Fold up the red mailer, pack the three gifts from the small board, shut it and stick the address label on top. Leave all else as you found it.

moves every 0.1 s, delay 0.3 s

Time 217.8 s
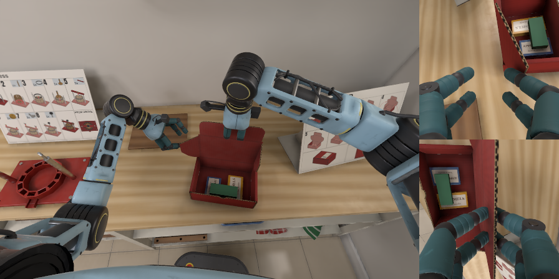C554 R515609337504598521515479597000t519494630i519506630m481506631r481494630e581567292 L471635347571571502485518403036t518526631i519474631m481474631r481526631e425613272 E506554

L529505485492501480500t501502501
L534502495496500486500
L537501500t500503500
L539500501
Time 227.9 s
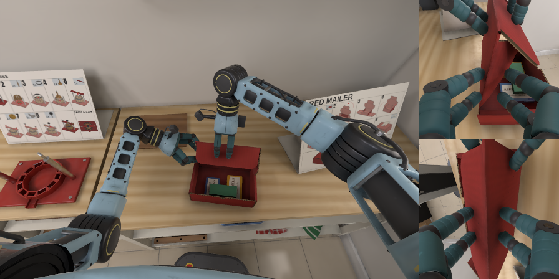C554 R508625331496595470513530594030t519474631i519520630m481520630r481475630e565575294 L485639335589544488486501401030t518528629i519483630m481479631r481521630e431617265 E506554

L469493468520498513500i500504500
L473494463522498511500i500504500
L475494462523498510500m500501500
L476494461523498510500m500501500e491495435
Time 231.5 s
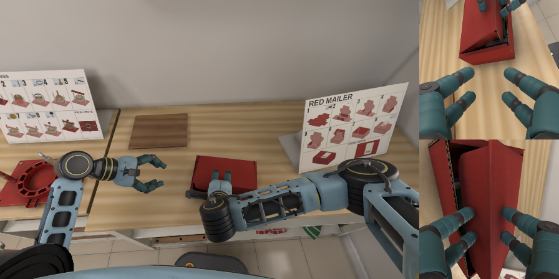C554 R506645311509574566510433574032t519474630i519522630m481522630r481475630e575589285 L456635315568569523488542410036t518526631i519474631m481474631r481526631e416615227 E506554

R500499497485500502500t500501500i500499500m500499500r500501500
R500498495479500503500t500499500i500501500m500501500r500499500
R500498494476500503500t500497500i500502500m500502500r500498500
R500498494475500503500t500498500
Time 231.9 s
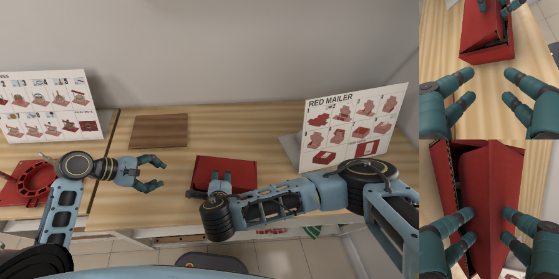C554 R506646310509576564510435576033t519474631i519523630m481523630r481475630e575589286 L456635315568569523488542410036t518526631i519474631m481474631r481526631e416615227 E506554

R500499495475500503500t500499500
R500500496475500504500t500501500
R500500496475500504500i500498500m500498500e504495501
R500501497475500504500i500497499m500497499
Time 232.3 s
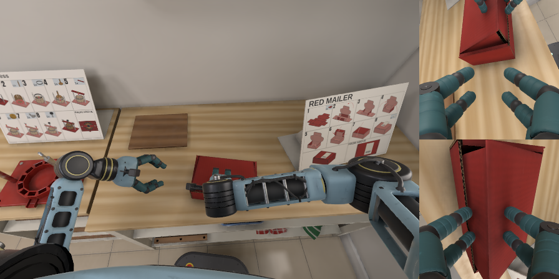C554 R506645308506590543512456589039t519471631i519527630m481527630r481473630e578588285 L456635314568569523488542410036t518526631i519474631m481474631r481526631e416615227 E506554

R500501498475500504500
R500503499475500504500i500497499m500497499
R500506499476500504500i500497500m500497500
R500509498479500503500
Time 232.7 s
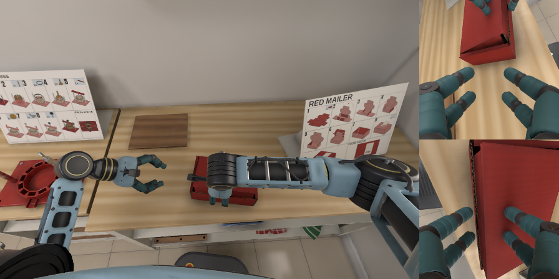C554 R505646307503598518513482597038t519472631i519527630m481526630r481473630e579587285 L456635314568569523488542410036t518526631i519474631m481474631r481526631e416615227 E506554

R500510498483500503500
R500510498489500502500
R501509498
R501506498498500500500
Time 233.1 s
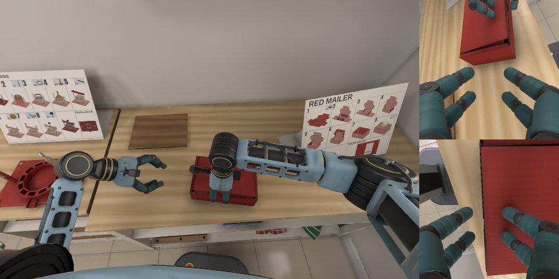C554 R505648306499600493513507599036t519472631i519524630m481524630r481473630e578587286 L456635314568569523488542410036t518526631i519474631m481474631r481526631e416615227 E506554

Ri500501500m500501500
Ri500502500
R501501499
hold
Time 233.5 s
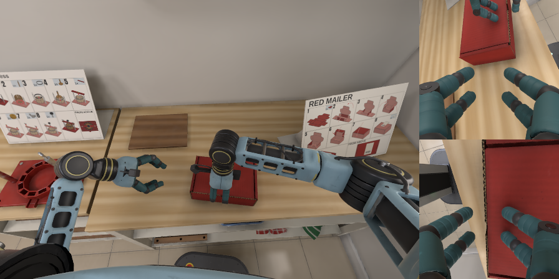C554 R505650306498599486513514598035t519472631i519523630m481524630r481473630e577588285 L456635314568569523488542410036t518526631i519474631m481474631r481526631e416615227 E506554

Ri500502500
R501499499t500504500i500500501m500499501r500503501 L500500500501499501500
R501493499i500499501 L498500502503495505500t500494499i500510498m500510498r500490498
R502484498r500504501 L495500504505489509500t500497500i500503500m500503500r500498500
R510469495501500500500t500502500i500496500m500496500r500504500 L493500506507485513500t500491497i500513496m500514496r500487496
R519458490502500500500t500509498i500486496m500486496r500514496 L491499507508483515500t500501501i500498501m500498501r500502501
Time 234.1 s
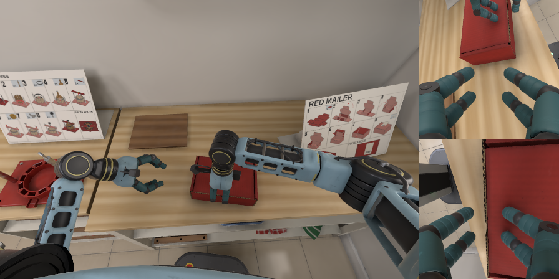C554 R505651306498599486513514598034t519474631i519524630m481524630r481474630e577588285 L456635315568570524488542410035t518526631i519474631m481474631r481525631e416615227 E506554

R527460484505499500500t500503500i500496499m500495499r500505499e532482496 L491499508509482516500
R533470481507499499500t500498501i500504501m500504501r500497501 L491499508510482516500
R536481479509499498500 L491499508510481516500
R537487478509499498500 L490499508510481516500
